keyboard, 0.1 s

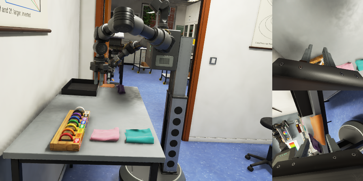R -223 433 2015, 7 35 -93, -3 94 35, 54. L -202 297 1284, 0 100 0, 80 0 -60, 33. Base. Camera 464, 2 25 97, 100 -9 0

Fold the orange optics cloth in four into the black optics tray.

R> a1 f6 s2 k4
